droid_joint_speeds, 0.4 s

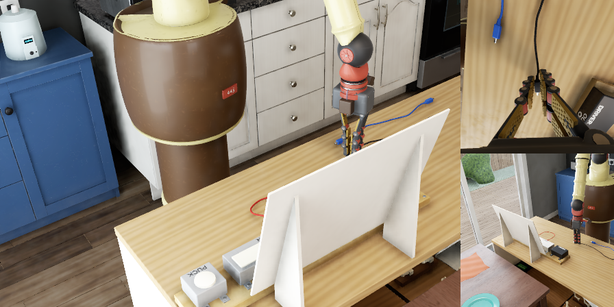R joints -4 38 36 84 0 21 86, 589 38 55, 1 0 -100, 99 12 1, 11. Torso joints 435. Base. Camera 1255 -1073 881, -60 60 -54, 74 67 -8

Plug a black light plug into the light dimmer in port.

[0.24, 0.03, -0.02, -0.05, 0.00, 0.03, -1.51, 1.00, 0.000, 0.000, 0.000, 0.000]
